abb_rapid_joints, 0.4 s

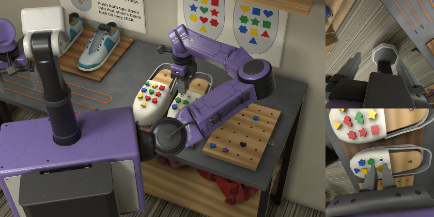R joints 131 69 45 108 71 97 -52, 468 -358 119, -1 -1 -100, 82 -57 -1, 17. L joints 151 38 44 112 -22 -91 76, 439 176 246, 0 0 -100, 0 -100 0, 94. Torso joints 701. Base. Camera -782 -146 1263, 71 -8 -70, -15 -99 -4
T_ROB_R: MoveAbsJ [130.7,69.2,44.6,108.2,71.4,96.8,-52.5], vmax, fine, tool0;
T_ROB_R: g_MoveTo 17.5;
T_ROB_L: MoveAbsJ [150.7,38.4,43.5,112.2,-22.0,-90.6,76.1], vmax, fine, tool0;
T_ROB_L: g_MoveTo 94.0;
Set_torso [701.0];
Set_base [0.0,0.0,0.0];

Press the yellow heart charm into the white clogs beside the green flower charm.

T_ROB_R: MoveAbsJ [127.8,67.0,45.5,106.5,73.3,93.1,-50.6], vmax, fine, tool0;
T_ROB_R: g_MoveTo 0.0;
T_ROB_L: MoveAbsJ [150.6,38.4,43.5,112.1,-22.0,-90.7,76.0], vmax, fine, tool0;
Set_base [0.3,0.1,0.0];
